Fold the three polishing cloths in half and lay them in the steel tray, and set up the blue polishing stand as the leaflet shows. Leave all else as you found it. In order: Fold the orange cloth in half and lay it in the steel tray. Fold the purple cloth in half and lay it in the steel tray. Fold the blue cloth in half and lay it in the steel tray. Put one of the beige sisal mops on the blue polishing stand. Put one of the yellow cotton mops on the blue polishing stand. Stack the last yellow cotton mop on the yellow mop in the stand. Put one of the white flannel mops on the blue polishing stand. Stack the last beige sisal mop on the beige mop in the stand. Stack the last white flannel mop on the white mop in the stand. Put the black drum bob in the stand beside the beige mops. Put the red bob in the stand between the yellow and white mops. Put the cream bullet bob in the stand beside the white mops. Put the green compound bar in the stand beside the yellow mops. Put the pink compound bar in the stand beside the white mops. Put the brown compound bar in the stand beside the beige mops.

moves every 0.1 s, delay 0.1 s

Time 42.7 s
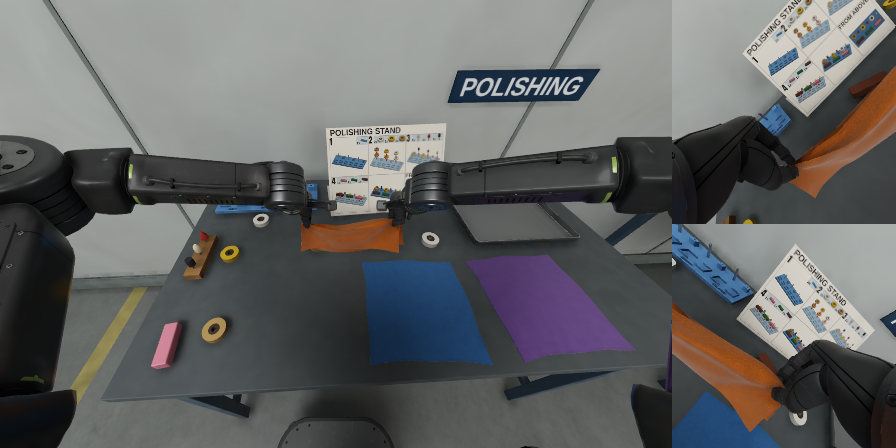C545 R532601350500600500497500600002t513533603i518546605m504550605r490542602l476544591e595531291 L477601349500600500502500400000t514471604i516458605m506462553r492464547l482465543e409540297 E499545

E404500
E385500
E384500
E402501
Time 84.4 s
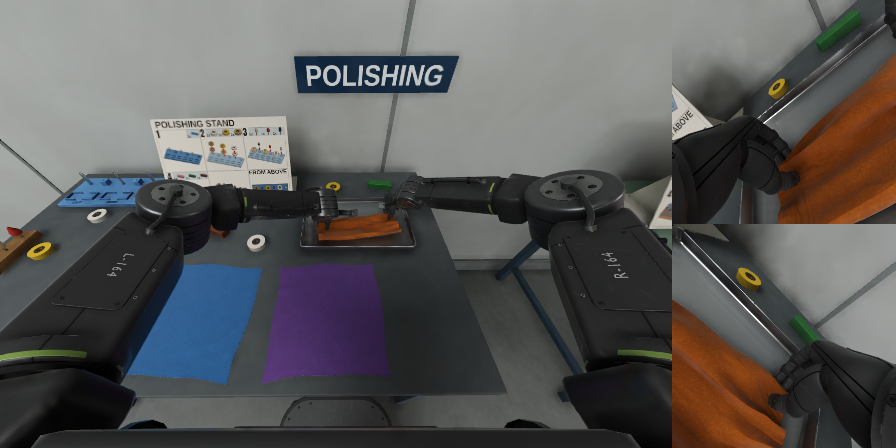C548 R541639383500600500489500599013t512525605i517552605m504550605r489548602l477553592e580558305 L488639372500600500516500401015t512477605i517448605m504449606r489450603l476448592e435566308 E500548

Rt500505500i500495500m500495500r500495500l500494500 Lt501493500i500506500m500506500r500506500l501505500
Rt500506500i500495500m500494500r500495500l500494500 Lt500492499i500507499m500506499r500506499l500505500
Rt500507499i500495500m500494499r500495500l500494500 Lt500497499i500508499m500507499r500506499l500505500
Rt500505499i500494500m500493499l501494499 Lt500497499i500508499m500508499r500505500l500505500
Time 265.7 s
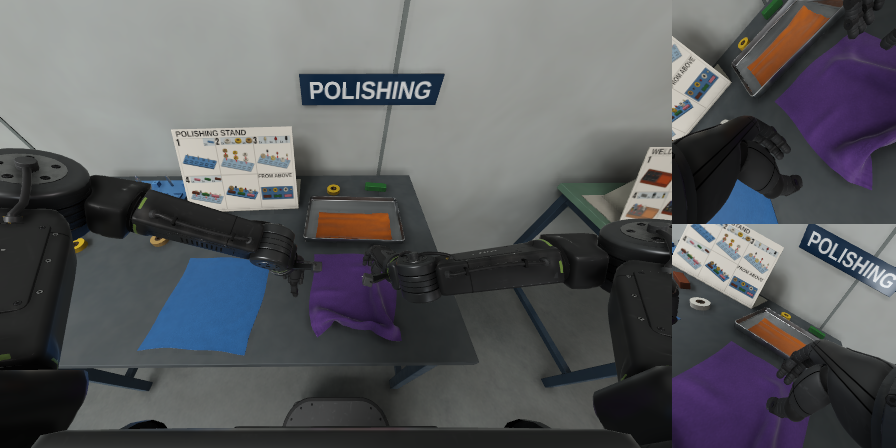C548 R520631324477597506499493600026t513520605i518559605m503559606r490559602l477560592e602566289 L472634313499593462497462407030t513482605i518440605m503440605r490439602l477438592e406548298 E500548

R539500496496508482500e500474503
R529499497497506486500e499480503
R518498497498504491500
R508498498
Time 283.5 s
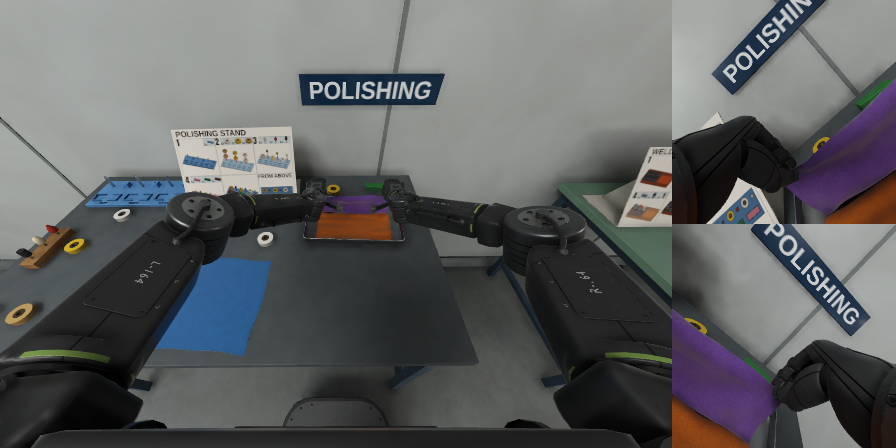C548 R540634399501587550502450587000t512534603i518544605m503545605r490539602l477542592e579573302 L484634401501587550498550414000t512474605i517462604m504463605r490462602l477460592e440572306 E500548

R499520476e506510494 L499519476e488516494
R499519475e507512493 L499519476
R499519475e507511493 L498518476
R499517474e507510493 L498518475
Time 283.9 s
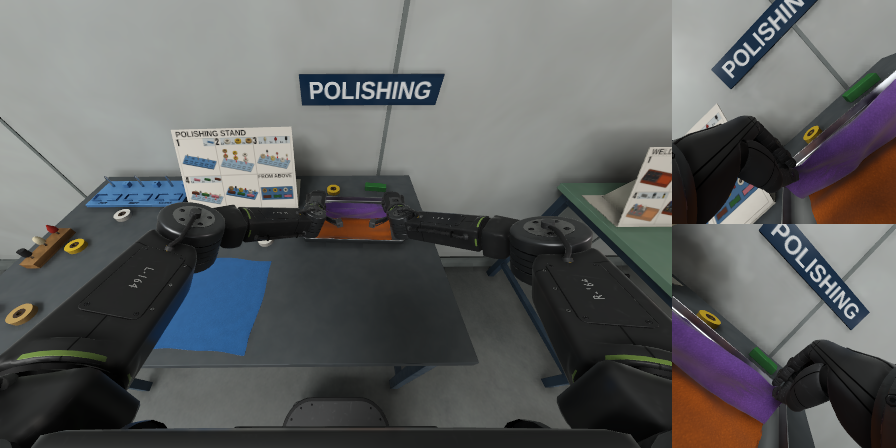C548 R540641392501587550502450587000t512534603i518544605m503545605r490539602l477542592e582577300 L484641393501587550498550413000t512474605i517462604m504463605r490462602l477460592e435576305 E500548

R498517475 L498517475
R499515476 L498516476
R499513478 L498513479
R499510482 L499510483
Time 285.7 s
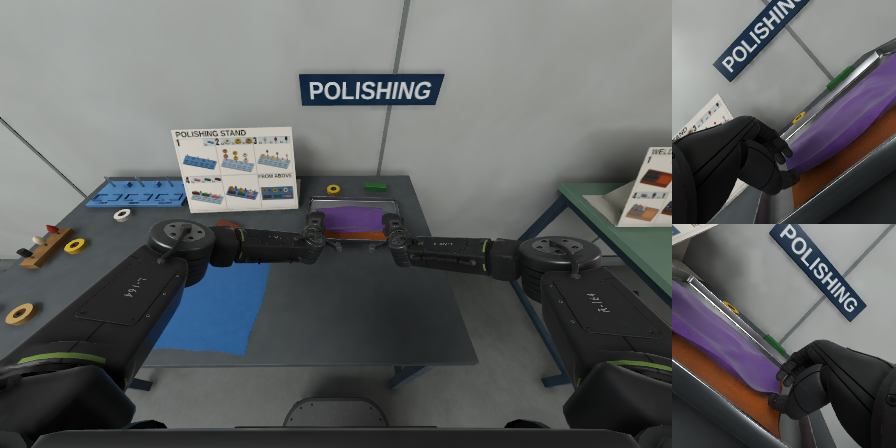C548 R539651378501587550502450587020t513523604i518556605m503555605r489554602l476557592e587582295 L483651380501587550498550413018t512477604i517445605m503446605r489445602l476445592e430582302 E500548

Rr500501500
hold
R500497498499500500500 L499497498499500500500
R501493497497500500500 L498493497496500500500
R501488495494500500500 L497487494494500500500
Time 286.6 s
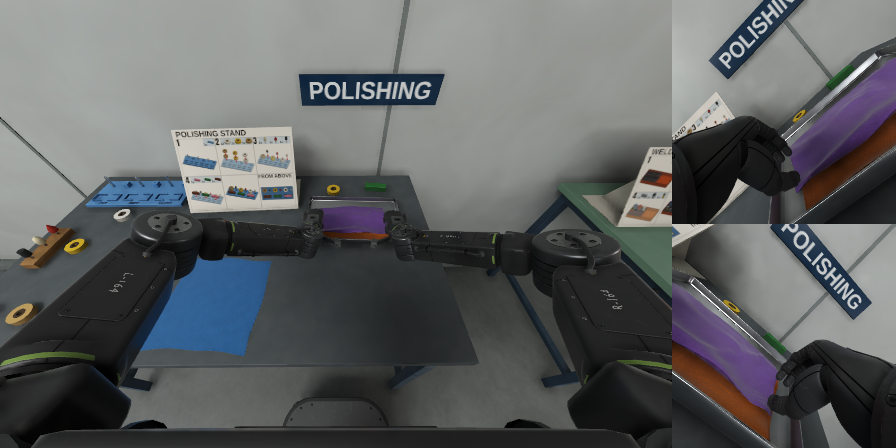C548 R540646376501591542502458591020t513523604i518555605m503556605r489556602l477558591e590577295 L482646377501591542498542409020t513477604i517444605m503444605r490444602l477443592e426577303 E500548

R502485491490500500500 L494481486490500501500
R501486491491500500500 L494482486491500501500
R501487492492500500500 L495483487492500500500
R501489493494500500500 L495486489493500500500
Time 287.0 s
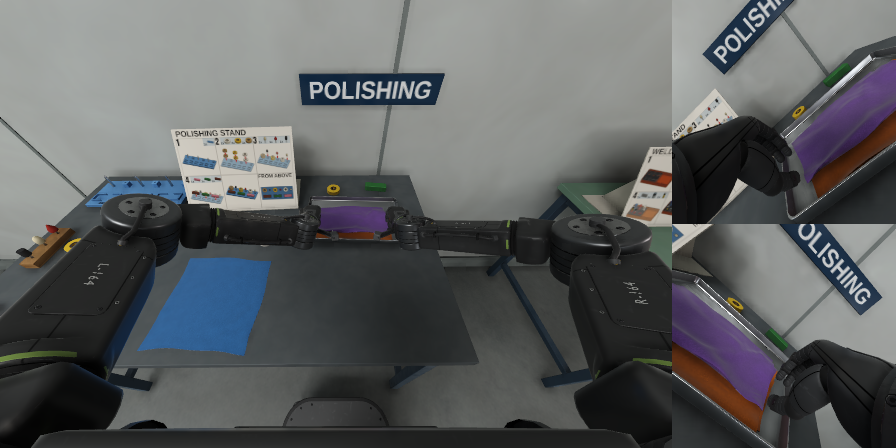C548 R541641373501595531502469595020t513523604i518555605m503556605r489556602l477558591e592570296 L480640372501595532498532405020t513477604i517444605m503444605r490444602l477443592e421569304 E500548

R500491494495500500500 L496489491495501500500
R500493496 L497493494496500500500
R500496497498500500500 L499496496
L500498498499500500500
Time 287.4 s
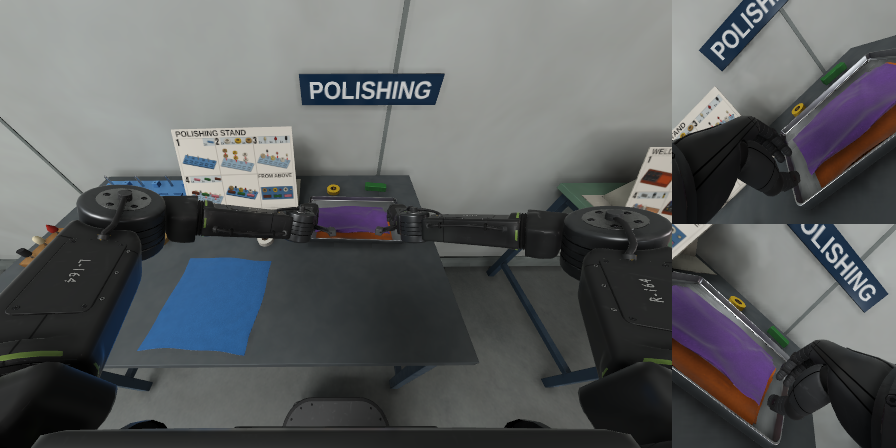C548 R541638371501597525502475597020t513523604i518555605m503556605r489556602l477558591e594566296 L479636369501597525498525403020t513477604i517444605m503444605r490444602l477443592e418565303 E500548

hold
hold
L499499499
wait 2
L499499499
hold
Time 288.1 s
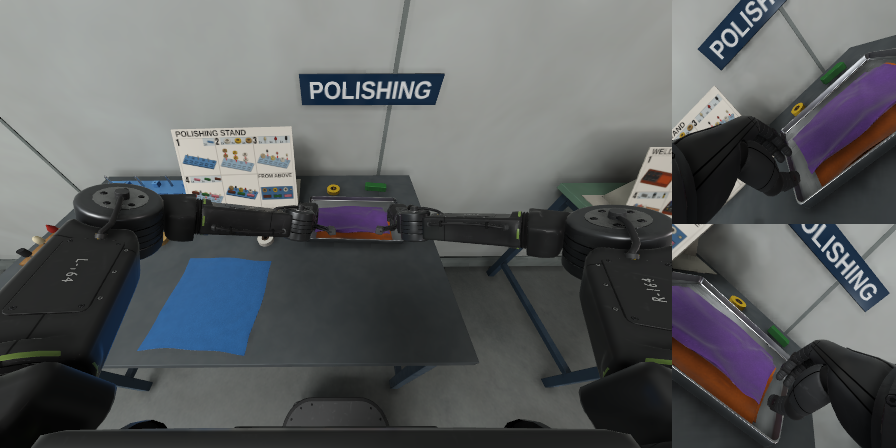C548 R541638371501597524502476597020t513523604i518555605m503556605r489556602l477558591e594566296 L479635369501597524498524403020t513477604i517444605m503444605r490444602l477443592e418564303 E500548

hold
L500499499
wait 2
B503500500
B511500500
B522500500
B532500500
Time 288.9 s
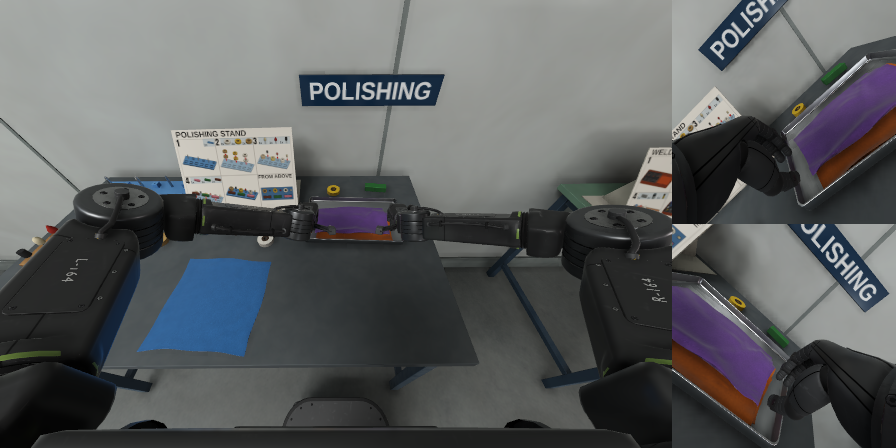C548 R541637371501597525502475597020t513523604i518555605m503556605r489556602l477558591e594566297 L479635369501597525498525403020t513477604i517444605m503444605r490444602l477443592e418564305 E500548

B540500501
B545500501
B546500500
B543500500
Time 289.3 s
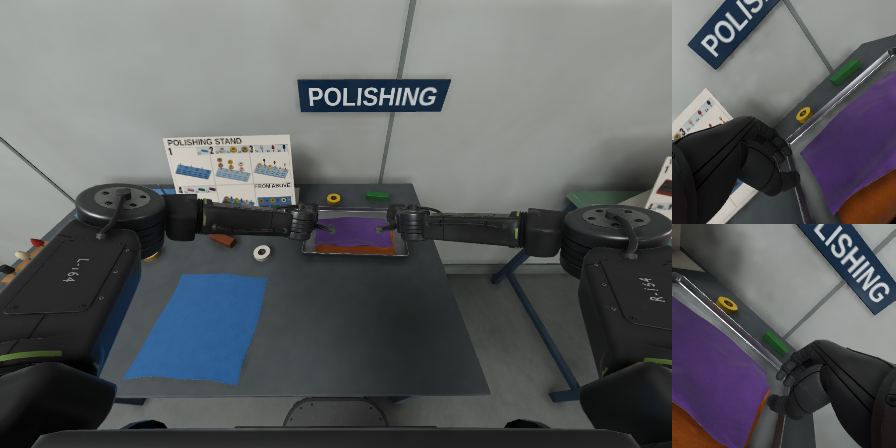C548 R541638371501597524502476597020t513523604i518555605m503556605r489556602l477558591e594566296 L479636369501597524498524403020t513477604i517444605m503444605r490444602l477443592e418564303 E500548

B537500501
B528500501
B517500500
hold
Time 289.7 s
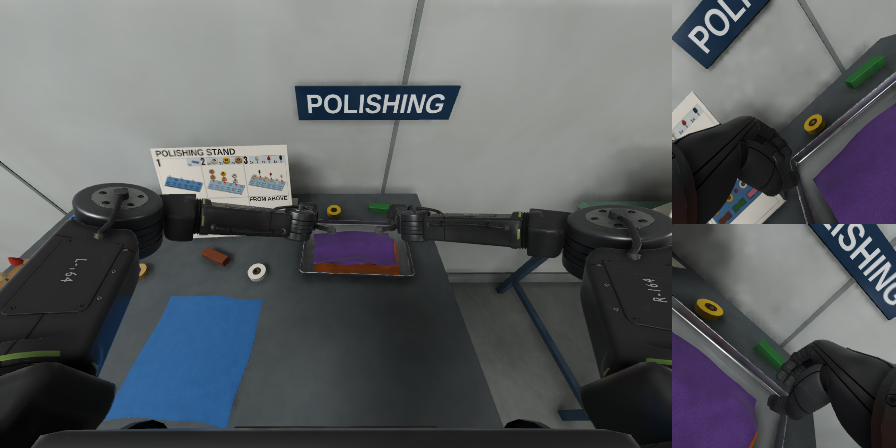C548 R541638370501597524502476597020t513523604i518555605m503556605r489556602l477558591e594565294 L479635368501597524498524403020t513477604i517444605m503444605r490444602l477443592e417564302 E500548

hold
hold
hold
hold
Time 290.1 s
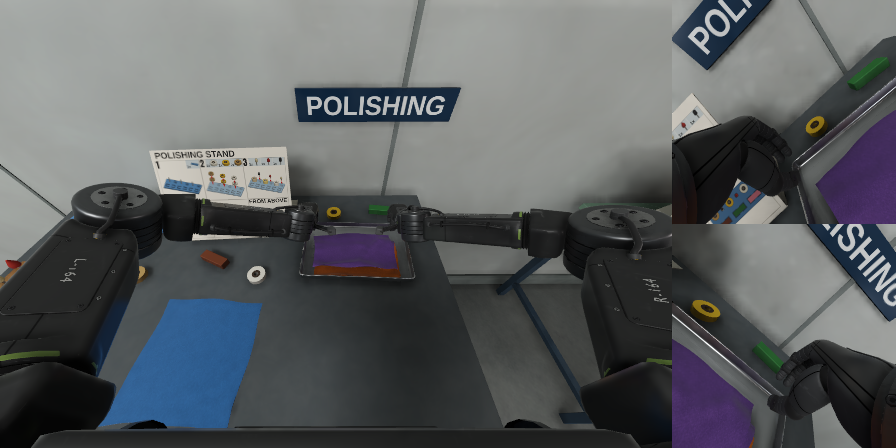C548 R541637370501597525502475597020t513523604i518555605m503556605r489556602l477558591e594566296 L479635368501597525498525403020t513477604i517444605m503444605r490444602l477443592e417564304 E500548

hold
hold
hold
R500500498499496500500t500498500i500502500m500502500r500502500l500501500 L499498494500500500500
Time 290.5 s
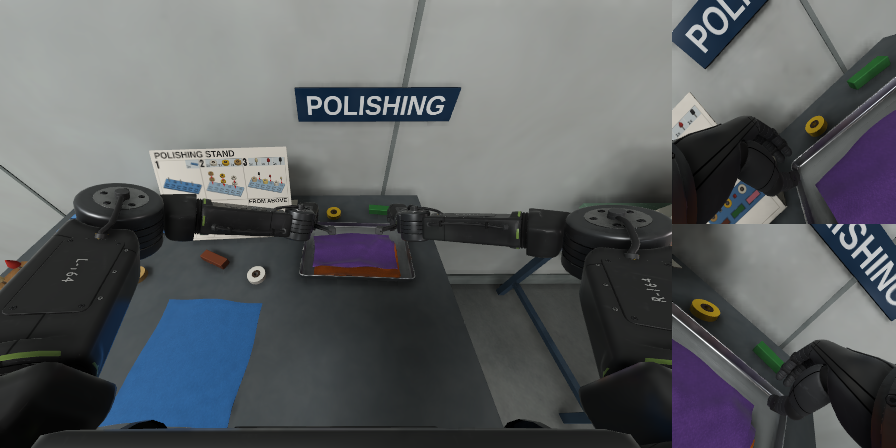C548 R541638370501597524502476597020t513523604i518555605m503556605r489556602l477558591e594566295 L479635368501597524498524403020t513477604i517444605m503444605r490444602l477443592e418564303 E500548

R501503498498492499500t500493500i500507500m500507500r500507500l500507500 L498498491499500500500
R502507498496488499500t500492500i500508500m500508500r500508500 L497497486
R502510498494484498500l500506500 L496496483498500500500
R502511497493482499500 L495496480498500500500
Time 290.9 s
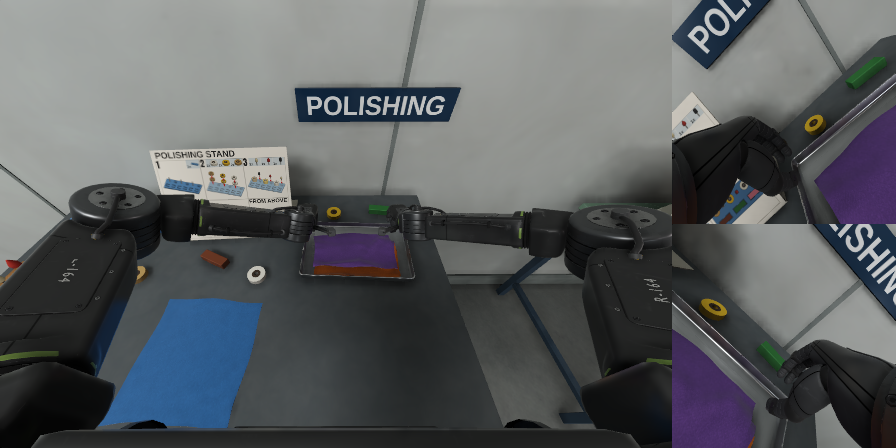C548 R541639370500598522495478597031t513518604i518561605m503561605r489562602l477563591e595565295 L479635366501597523498523403020t513477604i517444605m503444605r490444602l477443592e416564303 E500548

R502510497493481499500 L495496479497500500500
R502510497494481499500 L494496479497500500500
R502510498494481498500 L495496479e492494497
R502509498494482498500e486484511 L495496481498501501500
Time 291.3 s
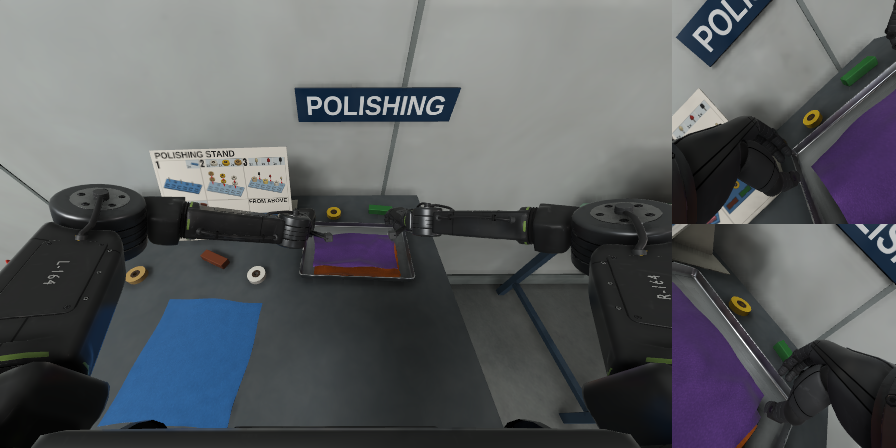C548 R542643369497599513473486595036t513515604i518564605m503564605r489564602l477566591e594562296 L477634360501598521498521402020t513477604i517444605m503444605r490444602l477443592e412563301 E500548

R501508498494484499500e484486512 L496496483498501501500
R501506497495487499500e482484512 L497497486
R501504498497491499500e482486512 L497498489498500500500
R501501499499495499500e485488509 L498498493
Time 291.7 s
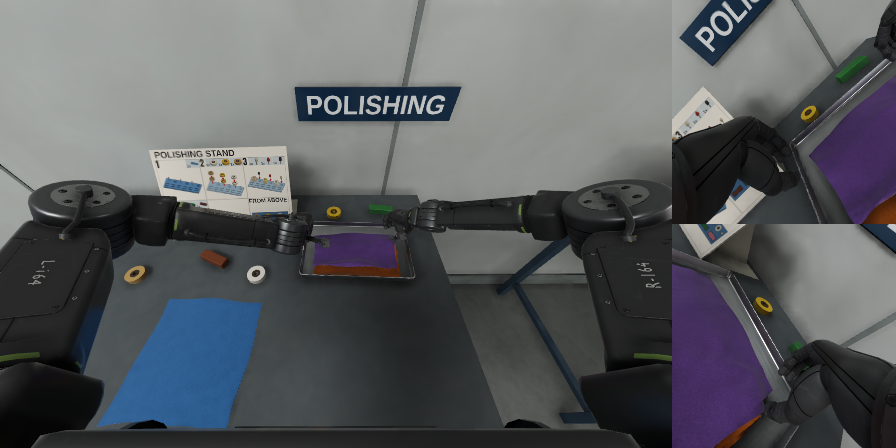C548 R543646369497600506454494589036t513515604i518564605m503564605r489564602l477566591e590557299 L476632354500598519497519402020t513477604i517444605m503444605r490444602l477443592e410560300 E500548

hold
R500499498500499500500
hold
hold
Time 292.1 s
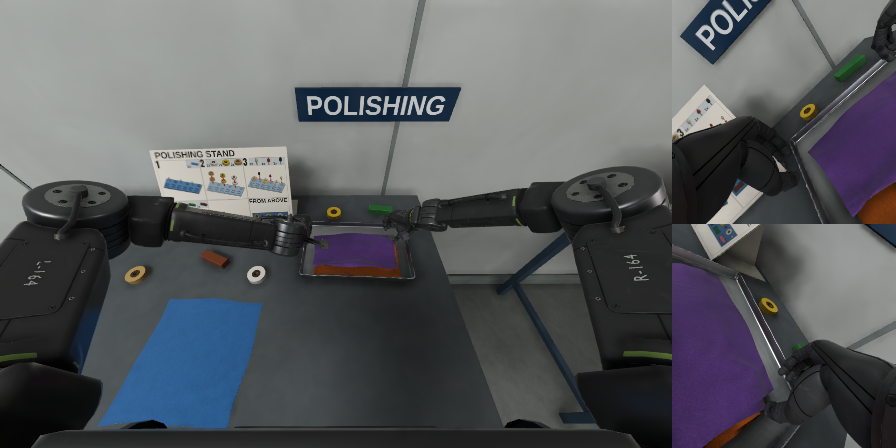C548 R543647369497600505450495586036t513515604i518564605m503564605r489564602l477566591e587555301 L475632352501598518497518402020t513477604i517444605m503444605r490444602l477443592e409560300 E500548

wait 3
R499500498
L501500499
R499500498
hold
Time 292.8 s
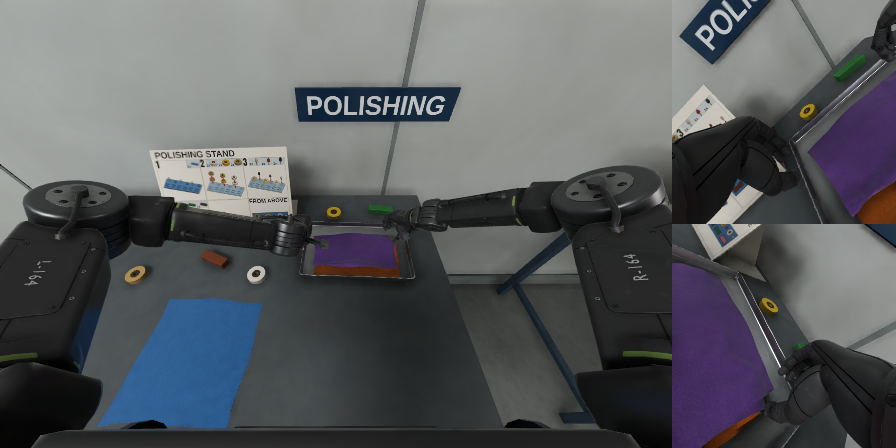C548 R543647369497600505450495586036t513515604i518564605m503564605r489564602l477566591e587554301 L476632352501598517497517402020t513477604i517444605m503444605r490444602l477443592e409560300 E500548

hold
R499501498500500499500t500503500i500498500m500497500r500497500l500496500e499504500
R499504499500500498500t500505500i500495500m500495500r500495500l500494500e499508500
R499507500501501496500m500495500r500495500
R500509501501501495500t500501500i500498500m500499500r500496500
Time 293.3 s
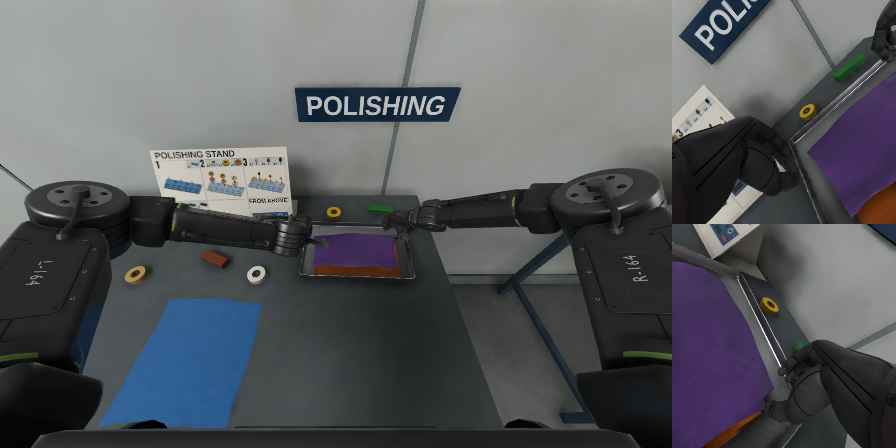C548 R543648369498600505450495586032t513517604i518562605m503562605r489562602l477562591e588556301 L476633352501598517497517402020t513477604i517444605m503444605r490444602l477443592e409560300 E500548

R500508501501501495500t500504500i500499500m500499500
R500506501t500501500i500498500m500498500e496510502
R499503500500500498500i500499500m500498500e498506500
Rt500505499i500496499m500497499e498504501
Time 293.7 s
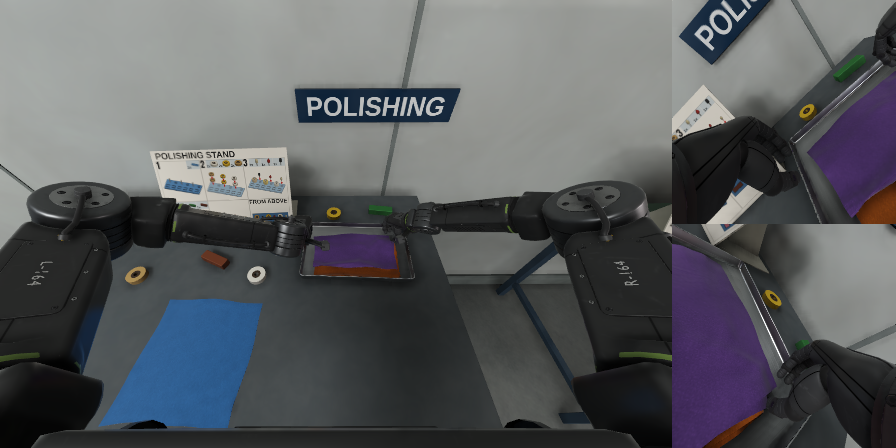C548 R543651370504600505450497587025t513521604i518559605m503559605r489558602l477560591e587560301 L476633352501598517497517402020t513477604i517444605m503444605r490444602l477443592e409561300 E500548

Rt500501500i500499500m500499500
Rt500505499i500498499m500498499
Rt500498501i500501501m500501501
R500500498
R500503498
